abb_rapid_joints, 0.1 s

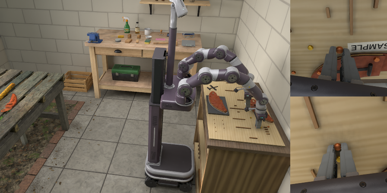R joints 3 49 21 62 0 42 -3, 592 -216 25, 11 0 -99, 0 100 0, 13. L joints -25 45 11 74 -2 38 10, 552 -30 74, 18 -6 -98, 29 96 0, 13. Torso joints 690. Base. Camera -7 -1654 1097, -12 84 -53, 99 15 1
T_ROB_R: MoveAbsJ [3.0,48.5,20.6,62.4,0.2,42.0,-3.2], vmax, fine, tool0;
T_ROB_R: g_MoveTo 12.5;
T_ROB_L: MoveAbsJ [-24.6,45.4,11.0,74.1,-2.1,38.3,9.5], vmax, fine, tool0;
T_ROB_L: g_MoveTo 12.6;
Set_torso [690.4];
Set_base [0.0,0.0,0.0];

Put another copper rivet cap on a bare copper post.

T_ROB_R: MoveAbsJ [2.9,48.5,20.7,62.4,0.2,41.9,-3.2], vmax, fine, tool0;
T_ROB_R: g_MoveTo 0.0;
T_ROB_L: MoveAbsJ [-27.3,35.4,15.9,86.4,-5.9,32.2,23.1], vmax, fine, tool0;
T_ROB_L: g_MoveTo 0.0;
Set_base [0.0,-0.1,0.0];
